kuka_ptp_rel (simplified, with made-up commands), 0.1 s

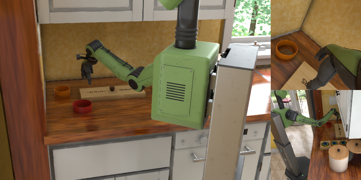R joints 48 26 65 -82 29, 665 -447 90, 0 0 -100, 72 -70 0, 76, tips 15 1 124, 24 92 125, 6 92 125, -10 40 66. Torso joints 750. Base. Camera -165 923 710, 34 -85 -39, -92 -38 2

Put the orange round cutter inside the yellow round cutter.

PTP_REL {A1 -0.14, A2 0.02, A3 0.39, A4 -0.23, A5 0.06}
GRIP(76.4)
SET_base({forward 21.1, left 0.2, turn_left 1.26})
